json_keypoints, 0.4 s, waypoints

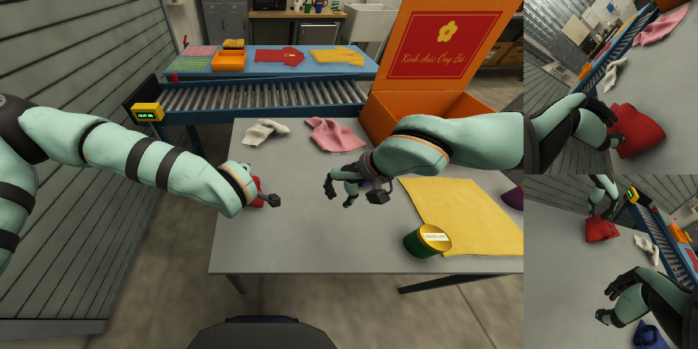R 437 -185 110, -22 -14 -97, 79 55 -26, 26, tips 12 20 104, 17 59 105, 3 59 105. L 492 44 83, 13 0 -99, -99 -4 -13, 20, tips 13 -23 104, 17 -56 105, 4 -56 105. Base. Head 0 36. Camera 212 -1 474, 64 0 -77, 0 -100 0
{"right": {"points": [462.7, -168.5, 226.3, 418.8, -197.9, 116.2, 454.9, -172.6, 104.5], "thumb": [12.4, 20.3, 104.3], "index": [17.4, 58.6, 105.2], "middle": [3.5, 58.5, 105.4]}, "left": {"points": [476.4, 43.2, 201.6, 472.6, 42.8, 80.0, 512.2, 44.3, 85.3], "thumb": [12.7, -23.2, 104.4], "index": [17.5, -55.6, 105.4], "middle": [3.6, -55.8, 105.2]}, "base": [0.0, 0.0, 0.000], "head": [0.001, 0.621]}

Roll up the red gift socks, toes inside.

{"right": {"points": [462.8, -168.6, 226.3, 418.7, -198.2, 116.2, 455.1, -172.7, 104.4], "thumb": [12.4, 20.2, 104.5], "index": [17.2, 58.6, 105.2], "middle": [3.5, 58.7, 105.5]}, "left": {"points": [469.9, 42.3, 190.7, 458.0, 41.9, 67.2, 520.5, 43.0, 77.4], "thumb": [12.7, -10.8, 104.4], "index": [17.5, -67.2, 105.4], "middle": [3.6, -67.4, 105.2]}}
